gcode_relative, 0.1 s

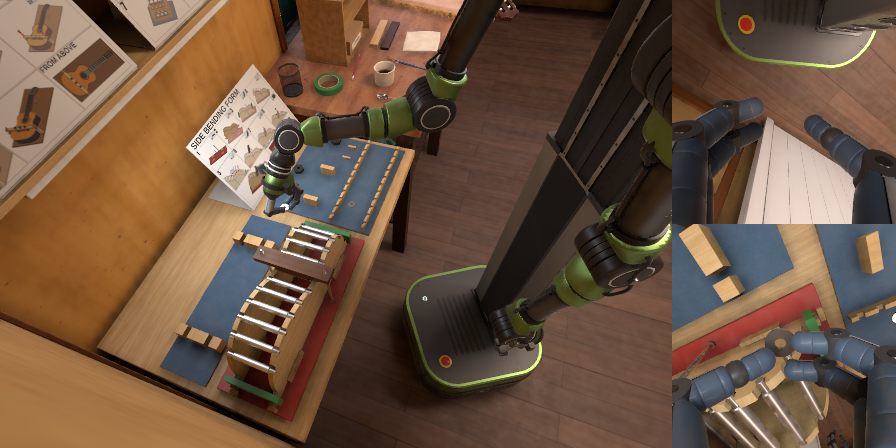R 596 -201 974, 0 0 -100, -79 -61 0, 8, tips 0 -15 129, 12 14 131, -12 7 130. L 35 220 661, 0 0 -100, -100 0 0, 34, tips 0 26 146, 12 -25 147, -12 -25 147. Base. Camera 483 480 1846, -1 -56 -83, -98 17 -10

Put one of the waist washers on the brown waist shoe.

T1 G91 G1 X10.0 Y20.5 Z8.6 A-0.1 B0.1 C0.8 S0.0
T2 G91 G1 X0.1 Y0.3 Z-0.1 A0.0 B0.0 C0.0 S34.1
